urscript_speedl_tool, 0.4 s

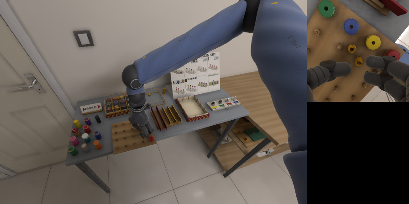R -73 608 404, 0 100 0, 73 0 -68, 21, tips 0 -22 158, 15 21 160, -15 21 160. Base. Head 4 43. Camera 654, 0 69 73, 100 0 0

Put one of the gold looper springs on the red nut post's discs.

speedl(in_tool([-0.003, -0.001, 0.005, 0.00, 0.00, -0.02]), a=5)
rq_move(219)
set_thumb([0.000, 0.000, 0.000])
set_index([0.000, 0.000, 0.000])
set_middle([0.000, 0.000, 0.000])
set_base([0.000, 0.000, 0.000])
set_head([0.00, 0.00])
